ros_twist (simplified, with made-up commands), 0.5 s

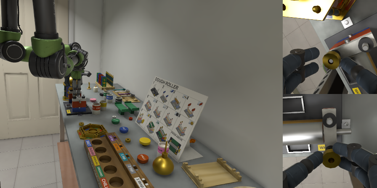R 342 136 123, -1 0 -100, -21 -98 0, 14, tips 0 -17 145, 12 12 146, -12 17 146. L 383 292 127, -21 26 -94, 60 -73 -34, 29, tips 0 24 146, 12 -23 147, -12 -22 147. Base. Camera -110 -924 456, 65 71 -26, 75 -65 10

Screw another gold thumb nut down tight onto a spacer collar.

right_twist: {linear: {x: 0.030, y: -0.033, z: 0.017}, angular: {x: -0.54, y: 0.05, z: 0.16}}
right_gripper: {position: 0.018}
right_thumb: {thumb_x: 0.000, thumb_y: -0.023, thumb_z: 0.008}
right_index: {index_x: 0.000, index_y: 0.012, index_z: 0.004}
right_middle: {middle_x: 0.000, middle_y: 0.032, middle_z: 0.010}
left_twist: {linear: {x: -0.002, y: 0.004, z: -0.012}, angular: {x: -0.21, y: -0.42, z: 1.07}}
left_gripper: {position: 0.021}
left_thumb: {thumb_x: 0.000, thumb_y: -0.011, thumb_z: -0.001}
left_index: {index_x: 0.000, index_y: 0.010, index_z: 0.000}
left_middle: {middle_x: 0.000, middle_y: 0.008, middle_z: 0.000}
cmd_vel: {linear: {x: 0.000, y: 0.000}, angular: {z: 0.000}}
